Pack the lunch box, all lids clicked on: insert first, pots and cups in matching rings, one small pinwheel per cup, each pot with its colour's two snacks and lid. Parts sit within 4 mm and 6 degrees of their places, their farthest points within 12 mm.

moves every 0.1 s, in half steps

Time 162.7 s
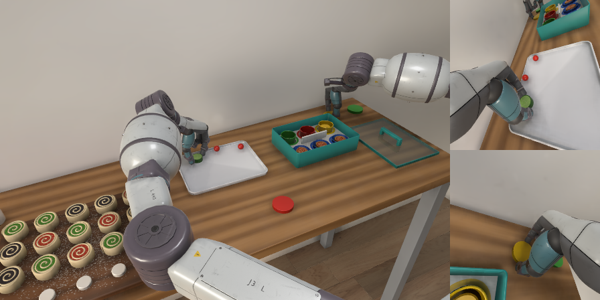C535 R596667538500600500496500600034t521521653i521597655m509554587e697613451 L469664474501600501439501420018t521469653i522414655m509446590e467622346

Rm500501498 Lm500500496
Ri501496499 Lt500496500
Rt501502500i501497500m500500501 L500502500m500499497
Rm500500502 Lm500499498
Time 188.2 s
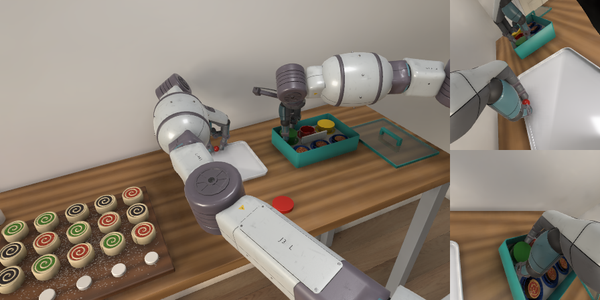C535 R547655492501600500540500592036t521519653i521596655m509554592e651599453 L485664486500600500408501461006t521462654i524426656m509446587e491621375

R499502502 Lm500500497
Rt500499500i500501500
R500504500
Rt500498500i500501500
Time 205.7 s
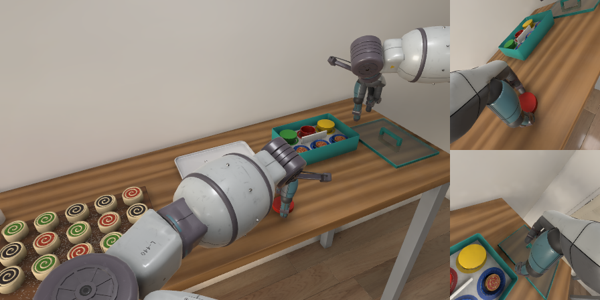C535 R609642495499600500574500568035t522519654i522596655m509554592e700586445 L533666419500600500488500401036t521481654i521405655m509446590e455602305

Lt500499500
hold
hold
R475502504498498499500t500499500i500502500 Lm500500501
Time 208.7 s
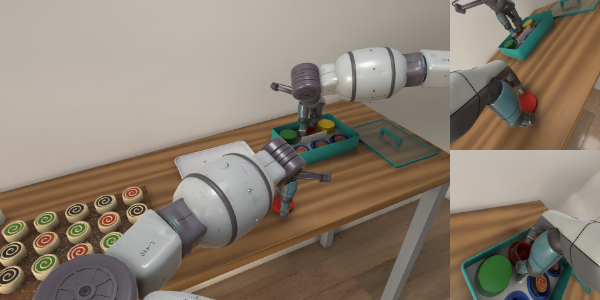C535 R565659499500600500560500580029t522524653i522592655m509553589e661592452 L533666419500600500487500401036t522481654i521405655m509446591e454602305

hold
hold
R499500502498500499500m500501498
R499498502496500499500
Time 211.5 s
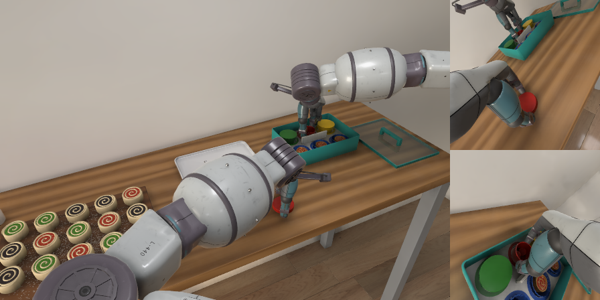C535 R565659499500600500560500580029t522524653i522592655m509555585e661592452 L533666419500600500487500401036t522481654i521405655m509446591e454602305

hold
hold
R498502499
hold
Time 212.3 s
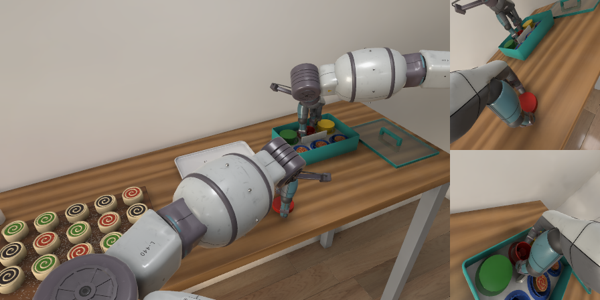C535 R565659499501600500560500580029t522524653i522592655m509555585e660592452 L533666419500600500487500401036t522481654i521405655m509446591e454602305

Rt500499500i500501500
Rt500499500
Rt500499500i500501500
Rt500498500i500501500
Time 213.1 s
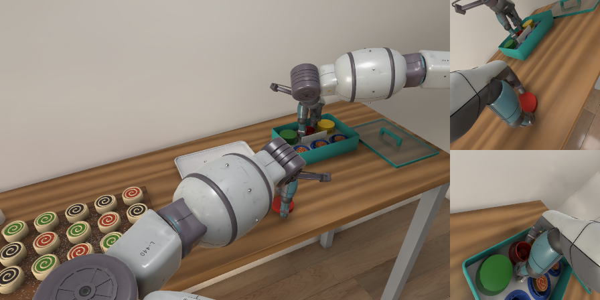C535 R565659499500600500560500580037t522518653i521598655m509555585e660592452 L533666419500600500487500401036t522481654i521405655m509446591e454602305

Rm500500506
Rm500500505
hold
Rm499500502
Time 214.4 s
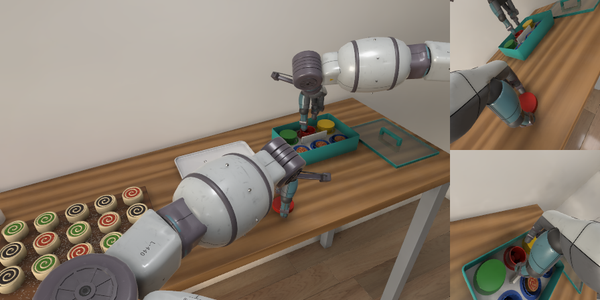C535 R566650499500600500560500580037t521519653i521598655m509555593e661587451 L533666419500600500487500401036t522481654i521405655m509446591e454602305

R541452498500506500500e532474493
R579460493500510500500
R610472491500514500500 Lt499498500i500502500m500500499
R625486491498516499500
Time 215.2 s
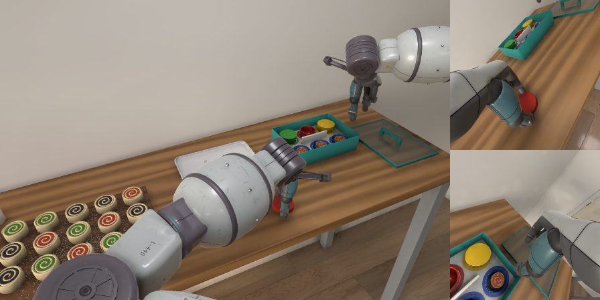C535 R605641495500600501573500569037t521519653i521598655m509555593e696586446 L533666419500600500488500401036t521481654i521405655m509446590e454602305

R542508496 Li500501500m500500501
R515504499
hold
R499502502
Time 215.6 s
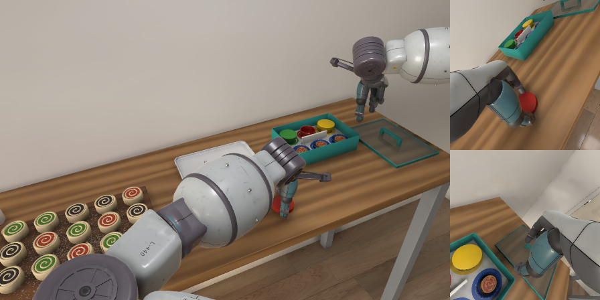C535 R610642495500600500574500568037t521519653i521598655m509555593e700586444 L533666419500600500488500401036t521481654i521405655m509446591e454602305

hold
Lm500500501
hold
Rt500496501i500505501m499500505
Rt500487501i503514501m499504524
Rt500479501i505525500m497529550
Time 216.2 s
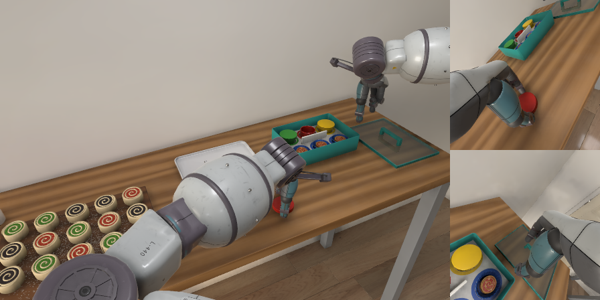C535 R611642495501600500574500568041t521516654i521601656m508554596e700586444 L533666419500600500487500401036t521481654i521405655m509446591e454602305

Rt501477499i506525498m498558553
Rt500480497i506514498m498569535
Ri504507498
Rm500524501
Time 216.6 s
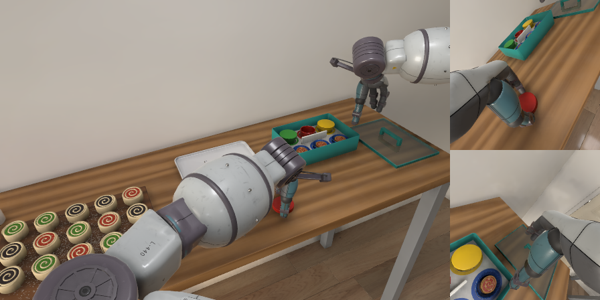C535 R611642495501600500574500568115t521489652i529625655m505623655e700586444 L533666419500600500487500401036t521481654i521405655m509446591e454602305

hold
hold
hold
R520504499500504500500t500506502i500501500m500499500 L499500502
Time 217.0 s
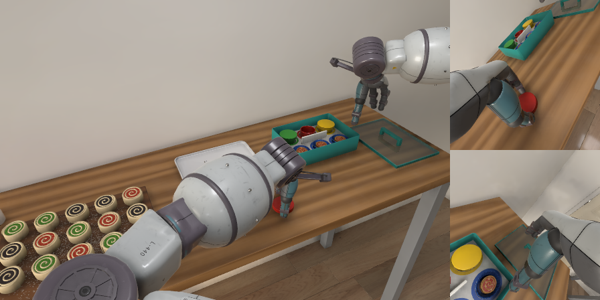C535 R611642495501600500574500568119t521487652i530626655m505630655e700586444 L533666419500600500487500401036t521481654i521405655m509446591e454602305

R542508496500512500500t500510502i500497500m500495500 L499494502
R569514493500524500500t500512501i500494500m500492500 L500480500t500499500
R586522491500534500500t500512500i500491500m500490500 L500462500
R588534492498538499500t500509500i500491500m500490500e550520486 L501446503
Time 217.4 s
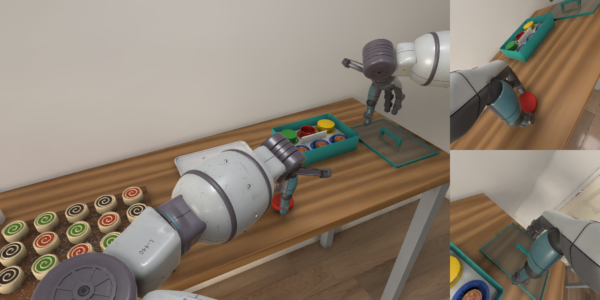C535 R623645493500600500583499555101t521500654i530620655m506622655e709589442 L533662419500600500487500401036t521481654i521405655m509446591e455601305

R577544492498536499500t500509500i500490500m500489500e539512487 L502436507
R549546495500526500500t500510500i500489500m500489500e524510492 L506436517
R524540498500516500500t500511500i500490500m500489500 L510442529500504500500
R506522500t500510500i500490500m500489500 L516454544500506500500
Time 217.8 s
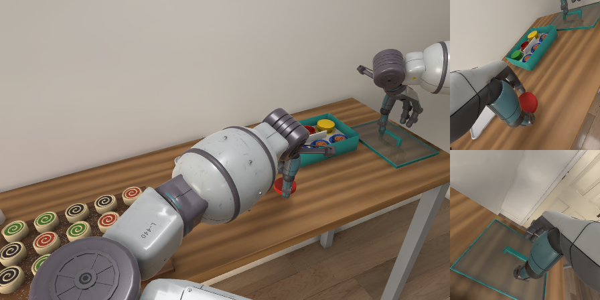C535 R635654492500600500593500538076t521511654i530606655m506609655e715592440 L534648422500600500486500401036t521481654i521405655m509446591e456595308

Rt500509500i500490500m500489500 L520466554500508500500e519474554
Rt500508500i500489500m500489500 L525478560500508500500e520480561
Rt500508500i500489500m500489500 L526484563500508500500e521486563
Rt500509500i500489500m500489500 L526494563500508500500e520492561
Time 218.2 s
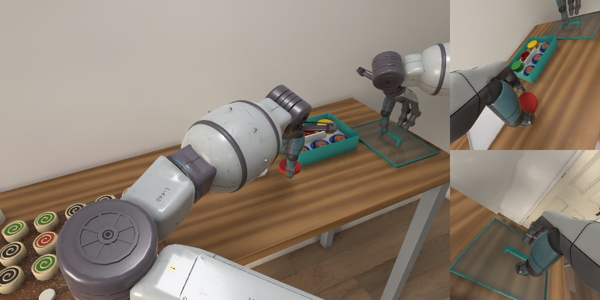C535 R635655492500600500593500537055t521521654i530595655m506597655e715592441 L538643433500600500481500402036t521481654i521405655m509446591e461591320

Rt500509500i500494500m500493500 L525496565502510501500e523492560
Rt500503500i500494500m500494500 L526500563502510501500
Rt500504500m500496500 L526500563501508498500
Rt500502499i500497499m500498499 L527500565501508498500
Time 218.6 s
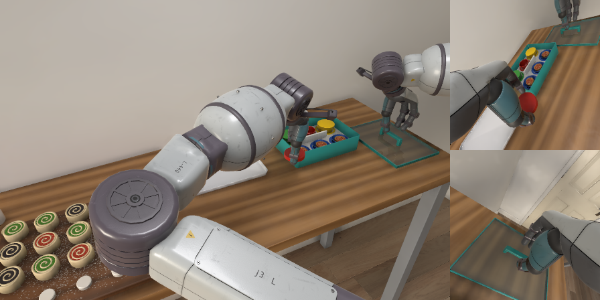C535 R635655492500600500593500537036t521529654i529585655m506586655e715592441 L545642448500600499474499403036t521481654i521405655m509446591e466590333

Rt501505499i500497499m500498499 L527500565502508501500
Rt500501500i501500500m500499500 L525500565502508501500e530502558
Ri500501500 L525500565502508501500e531498554
L525502565502510501500e534502557
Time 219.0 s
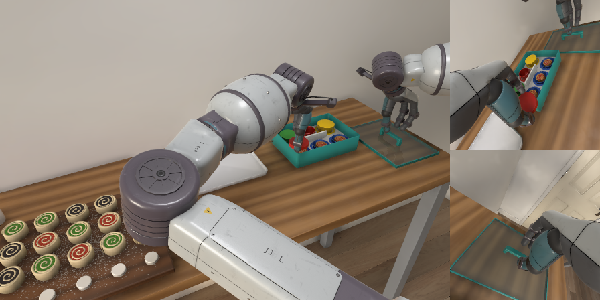C535 R635655492500600500593500537032t521531653i530584654m506584654e715592441 L550642462500600499468499405036t521481654i521405655m509446591e472590346

Ri500501500 L525502565502510501500e534510557
L527500565501508498500e537508556
L528500563501508498500
L526500563502508501500
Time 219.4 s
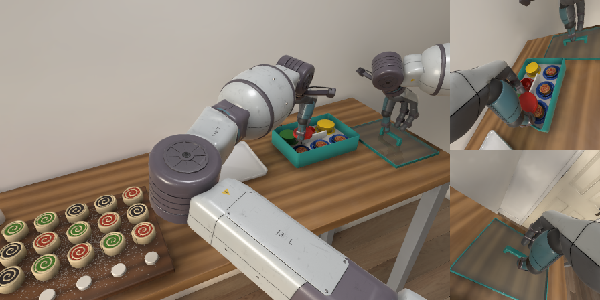C535 R635655492500600500593500537033t521531653i530584654m506584655e715592441 L555642474501600499462499407036t521481654i521405655m509446591e480592358

L525502565502508501500
L525504565502508501500
L525508565502508501500
L526512563502508501500e545514546
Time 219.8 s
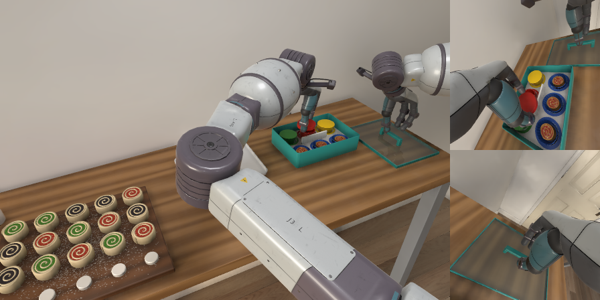C535 R635655492500600500593500537033t521531653i530584654m506584655e715592441 L561643488500600499456499410036t521481654i521405655m509446591e490596370

L524520558502506501500e545516546
L516530542502504501500e531520533
L510540525e517520519
L503540510
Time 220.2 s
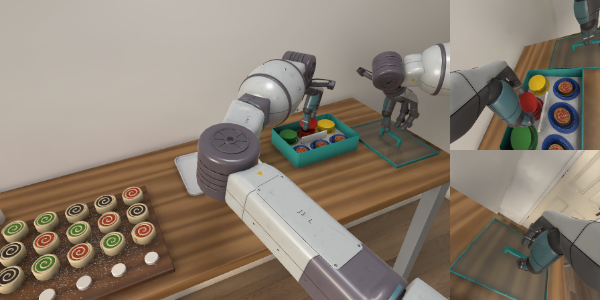C535 R635655492500600500593500537033t521531653i530584654m506584655e715592441 L565649499500600499453499412036t521481654i521405655m509446591e497600378

L499528502
L499516497
hold
hold
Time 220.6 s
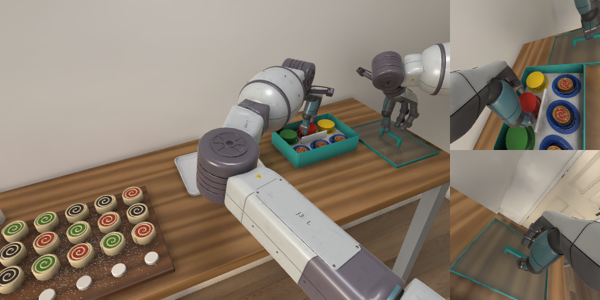C535 R635655492500600500593500537033t521531653i530584654m506584655e715592441 L565653499500600500453500412036t521481654i521405655m509446591e496602378

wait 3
L500502500
L500506500
L500508500
L500506500
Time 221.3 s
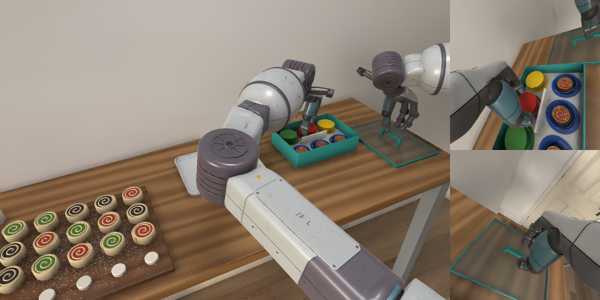C535 R635655492500600500593500537033t521531653i530584654m506584655e715592441 L565654499500600500453500412036t521481654i521405655m509446591e496603378

hold
hold
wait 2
L500502500
Lt500499500i500501500
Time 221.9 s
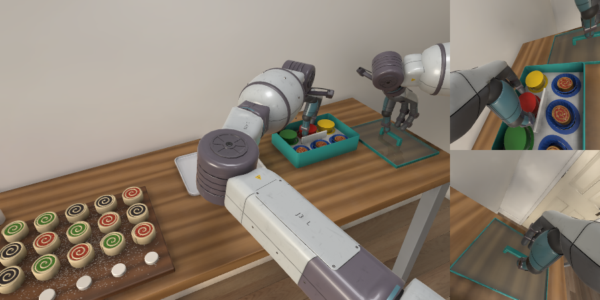C535 R635655492500600500593500537033t521531653i530584654m506584655e715592441 L565655499500600500453500412036t521481654i521405655m509446591e496603378

L500504500t500501500i500499500
hold
L500504500t500502500i500499500
Li500498500
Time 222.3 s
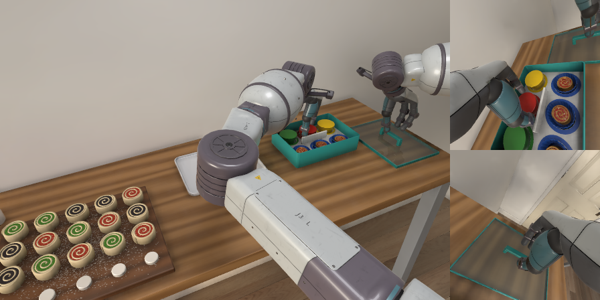C535 R635655492500600500593500537033t521531653i530584654m506584655e715592441 L565655499500600500453500412037t521482654i521404655m509446591e496603378

L500492500t500502500i500497500
L500480500t500501500m500500501
L500472500
L500472500
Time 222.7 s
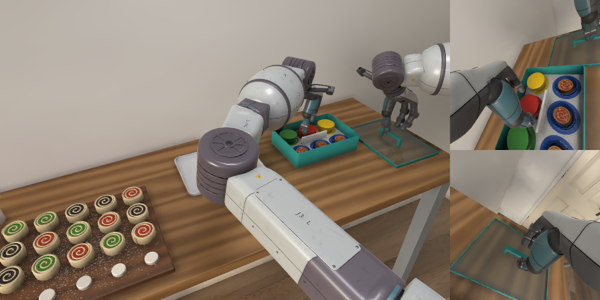C535 R635655492500600500593500537033t521531653i530584654m506584655e715592441 L565652499500600500453500412040t521484654i521401655m509446592e496602378

L500482500
hold
hold
R500518500t500503500i500499500m500498500 L498502499t500498500i500502500
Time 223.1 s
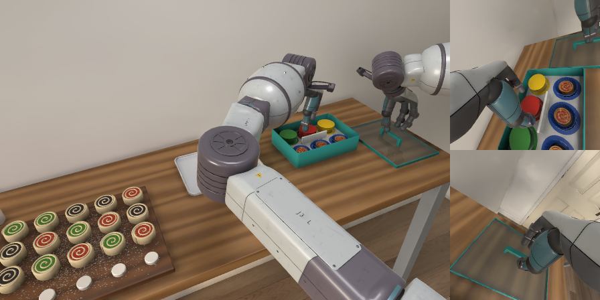C535 R635655492500600500593500537033t521531653i530584654m506584655e715592441 L565650499500600500453500412040t521484654i521401655m509446592e497601378

R501534498t500506500i500496500m500495500 L498502499t500494500i500505500
R503538499m500495500 L500504500t501491500i501509500
R502528501t500505500i500496500m500495500 L499504502t500489500i501510500
R500524500t500505500i500496500m500495500 L500504500t500489500i501511500
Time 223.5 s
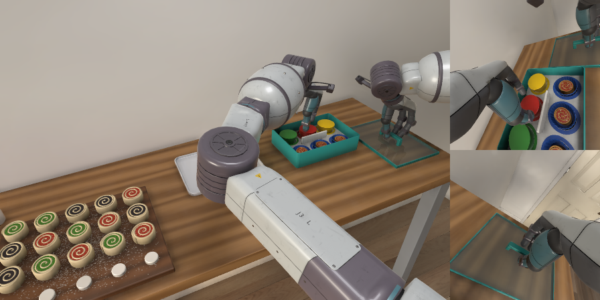C535 R635661492500600500593500537023t521537653i530581654m506579655e715595441 L565650499500600500453500412028t521475654i522409655m509446592e496601378

R498520499t500505500i500496500m500495500 Lt500489499i501511500
Rt500505500i500496500m500495500 L500504500t500489499i501506500
R500502500t500505500i500495500m500495500e500502500 Lt500496500i501506500e500496500
Rt500505500i500495500m500495500e498496499 L500512500t500498500i501504500
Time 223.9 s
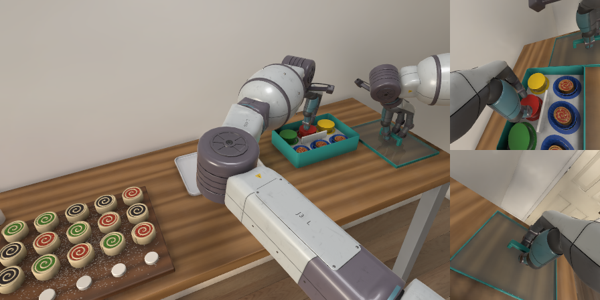C535 R635664492500600500593500537011t522543654i530575655m506573655e715596442 L565651499500600500453500412010t521464653i523420655m509446592e496601378

Rt500505500i500495500m500494500 L500518500t500501500i500502500
Rt500501499i500495500m500500499 L500522500t500496499i500505499m500500499
Rt500504499i500499500m500498499 L500522500t500499500i500501500m500500501
Rt500508497i500498498m500497498 L497528501i500502500
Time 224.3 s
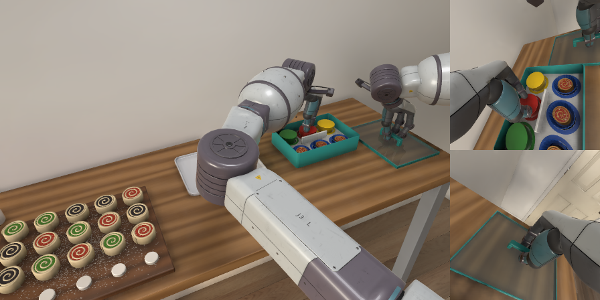C535 R635664492500600500593500537008t521543654i530572655m506572655e715595442 L565653499500600501453501412009t521464653i523422655m509446592e496602378

Rt501512497i500496498m500495498 L497532501t501495499i501505499m500500499
R499502504i500495498 L497532501t501491498i501509498m500501496
Ri500494498 Lt501490497i501510497
Lt501491498m500500496
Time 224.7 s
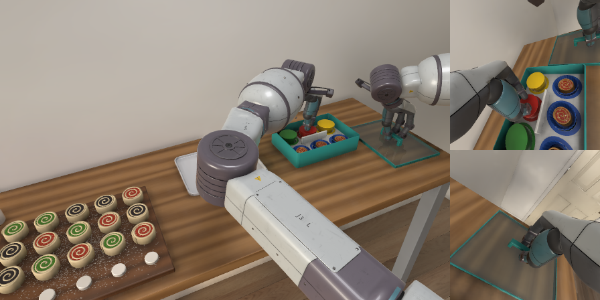C535 R635664492500600500593500537006t522545653i530572654m505571655e715596442 L565653500501600502453502412000t522456651i524425654m509447589e496603378

Lm500500496
L498530495m500500496
Li501506499m500500496
Lm500500496
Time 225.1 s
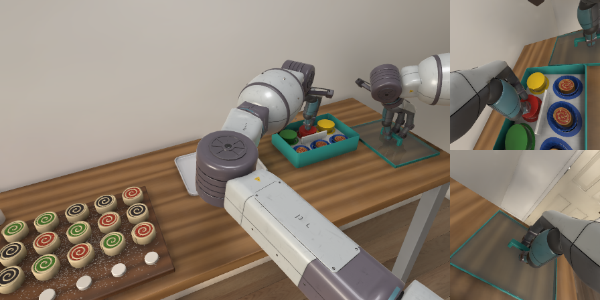C535 R635664492500600500593500537006t522545653i530572654m505571655e715596442 L565653500501600502453503412000t522454651i524425654m509446584e496603378

R497502503 Li501506499m500500496
Lt499507502i499497501m499499509
hold
Lt499507502i499496501
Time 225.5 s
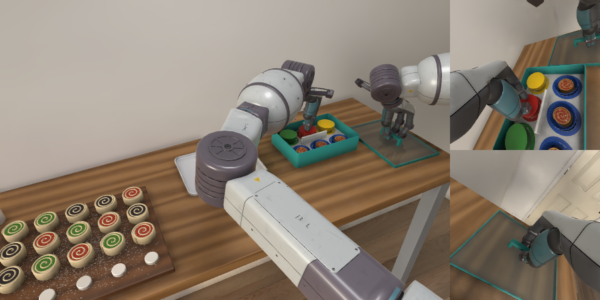C535 R635664492500600500593500537006t522545653i530572654m505571655e715596442 L565653499501600502453503412001t522456652i524424654m508446591e495603377

Lt500507502
Lt500508502
L499504504500500500500t500508502
Lt500509502i500497501
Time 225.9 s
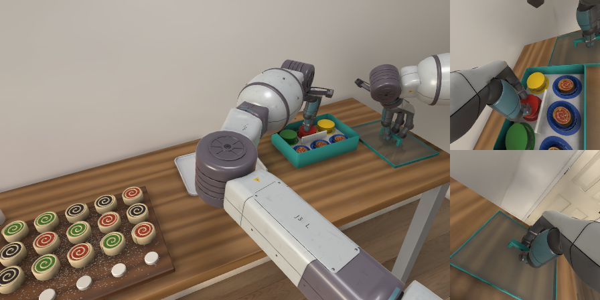C535 R635664492500600500593500537006t522545653i530572654m505571655e715596442 L565653500502600502453503412007t522461653i523422655m508445592e495603377

hold
R500502500 Lt499505501i500501500
hold
hold
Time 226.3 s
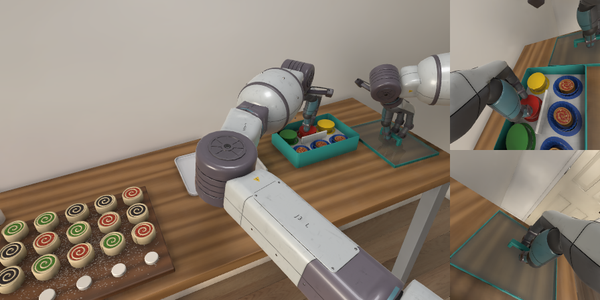C535 R635664492500600500593500537006t522545653i530572654m505571655e715596442 L565653500501600502453502412010t522464654i523422655m508445592e495603377

Li500501500
Lt499502500
Lt499501500
hold
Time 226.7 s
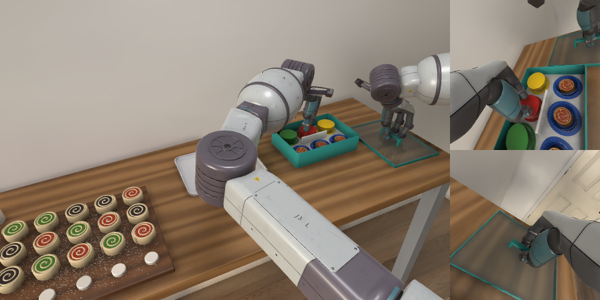C535 R635664492500600500593500537006t522545653i530572654m505571655e715596442 L565653500501600502453502412010t521464654i523423655m508445592e496603377

R499496502 L497502501t499502500i499498500
R499480502 L496484500t499506500i499494500
R497458501 L483464500500498500500t500511500i499491500
R492430499500496500500 L449450498500490500500t500508500i499491500e485470482
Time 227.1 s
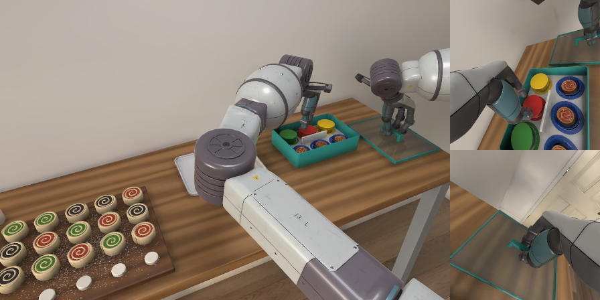C535 R635658492500600499593500537006t522545653i530572654m505571655e715594441 L562648500501600502454502411020t521471654i523416655m508445593e495602377

R480416497500488500500e495478496 L417454499500480500500t501504500e474470471
R458424497500470500500e487464495 L394470499500472500500t501500500e468478465
R441452498500456500500e482468498 L383492500498470499500e464488465
R430468500500448500500e478474501 L380496501498468499500e466486466
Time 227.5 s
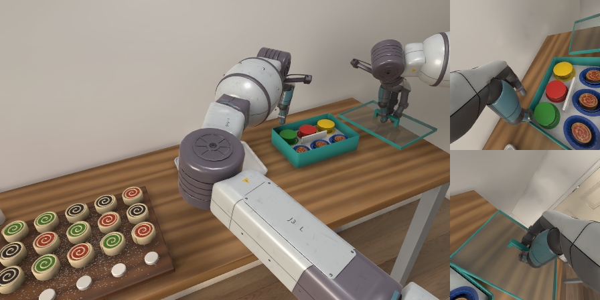C535 R625645492500600499581500558006t522545653i530572654m505571655e712587440 L540643500501600501473502404024t522473654i522412655m508445593e489597370

R430484498500446500500e484488503 L380500501497468501500e471490468
R430490498500446500500e486492503 L383500500499468502500e474492473
R429496495499446502500e488496504 L386500498499468502500e479494475
R429500497499446502500e490500505 L392500499499470502500e482494479
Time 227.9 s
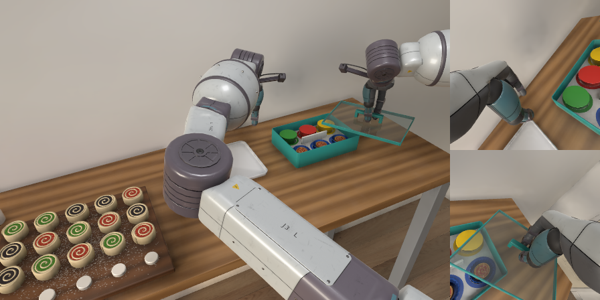C535 R612643491501600498556501583006t522545653i530572654m505571655e708585441 L518643500501600500493500400024t522473654i522412655m508445593e484596364

R429500497501446503500e490502505 L404504501499476502500e488498485
R428500499500446504500e490504505 L429506502499486502500e491502490
R429500497499446504500e489508507 L455508501499494502500
R429500497499448502500e489504507 L481502499
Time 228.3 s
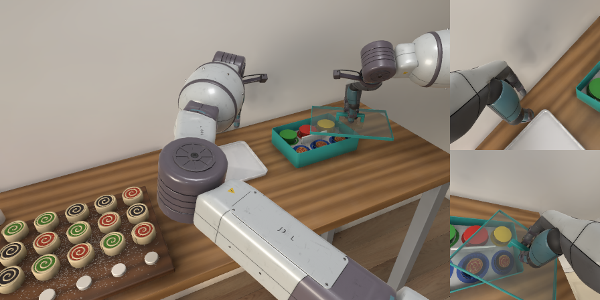C535 R595643491501600498515502599006t522545653i530572654m505571655e705585443 L502644500501600500505500400024t522473654i522412655m508445593e481596361

R429502497501448503500
R429502497500446504500
R428504499499446504500 L500502500
R428508499499448504500
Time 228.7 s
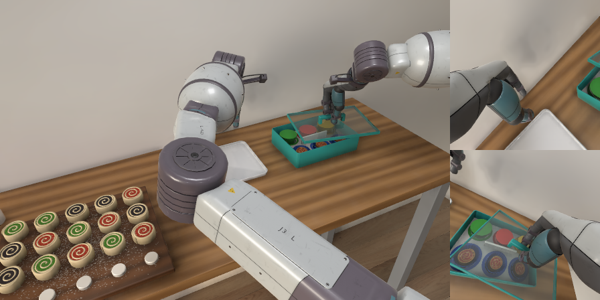C535 R582643490501600498482502598006t522545653i530572654m505571655e701587445 L502644499500600500505500400024t522473654i522412655m508445593e481596361

R430514498499454502500
R445522499499468502500t499509497i499494498e477512511
R462522499499484504500e480508508
R483514500
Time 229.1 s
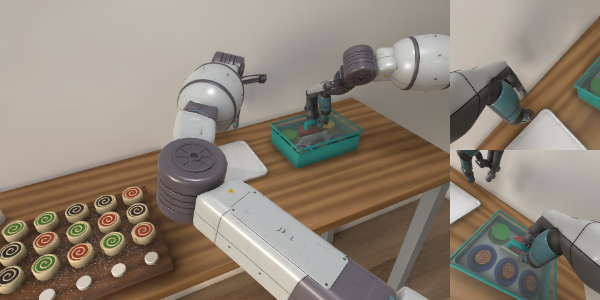C535 R570647490501600497458503591006t521545653i530572654m505571655e695589447 L501644500500600500505500400024t522473654i522412655m508445593e481596361

hold
R500500500
hold
hold
hold
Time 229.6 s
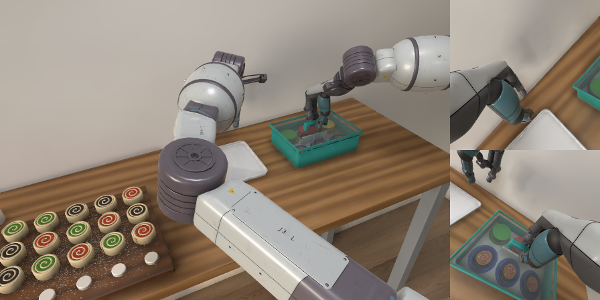C535 R569648490500600497458503591006t521545653i529572654m505571655e695590447 L502644499500600500505500400024t522473654i522412655m508445593e481596361

R503500499
hold
hold
hold
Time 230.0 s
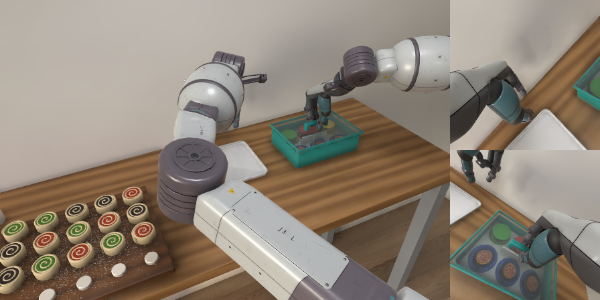C535 R569648490500600497458503591006t521545653i529572654m505571655e695590447 L502644499500600500505500400024t522473654i522412655m508445593e481596361

R492504504500500496500 L498500499
R489508507497502490500
R490510505
R497506501
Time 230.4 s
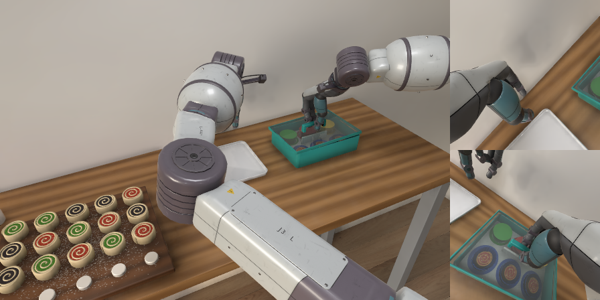C535 R568649491504600496459506591006t521545653i529572654m505571655e691589448 L501644499500600500505500400024t522473654i522412655m508445593e481596361

R507502498
R510500495
R510500495
R508502496 L500500500
